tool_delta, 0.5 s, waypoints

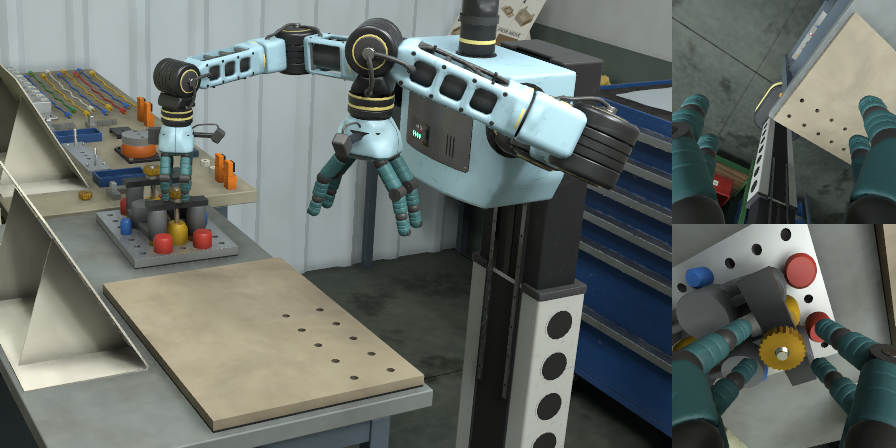R -275 701 2052, -1 100 0, 6 0 -100, 48, tips 19 -32 131, 19 32 131, -19 32 131, -19 -32 131. L 62 497 1398, 0 100 0, -88 0 47, 112, tips 19 66 131, 19 -66 131, -19 -66 131, -19 66 131. Base. Camera 831, 2 35 94, 100 -5 0

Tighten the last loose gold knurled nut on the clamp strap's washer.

R510473439500501476502t500499500i500502500m500503500r500498500 L499499499500500500500
